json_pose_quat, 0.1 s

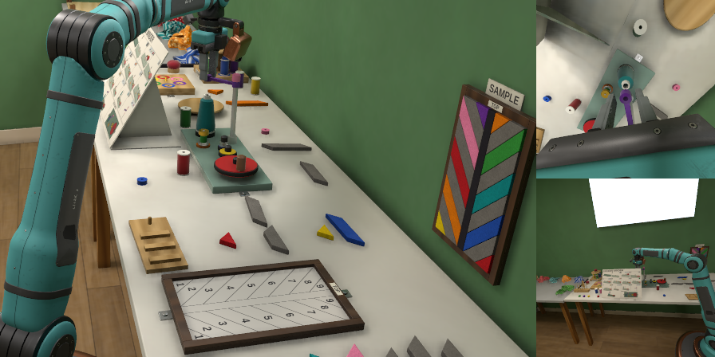R 704 399 196, 0 0 -100, 91 42 0, 34. Base. Camera -262 -1081 690, 58 71 -41, 80 -60 8
{"arm": {"position": [0.704, 0.399, 0.196], "rotation": [0.001, -0.537, -0.844, 0.000], "gripper": 0.034}, "base": [0.000, 0.000, 0.000]}

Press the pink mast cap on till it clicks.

{"arm": {"position": [0.704, 0.400, 0.209]}}
